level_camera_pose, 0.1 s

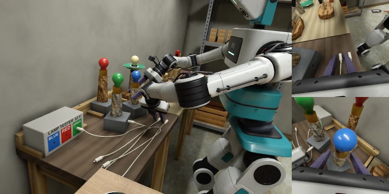R -32 365 993, -67 71 -21, -29 0 96, 82. L 117 461 932, 28 77 58, 90 0 -43, 31. Base. Camera 1239, 4 35 94, 99 -10 0
R492591498433571479471500596082 L529615483528577558590500457031 B500500500

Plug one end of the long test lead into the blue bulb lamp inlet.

R492591498432571480471500596042 L529615483527577558590500457000
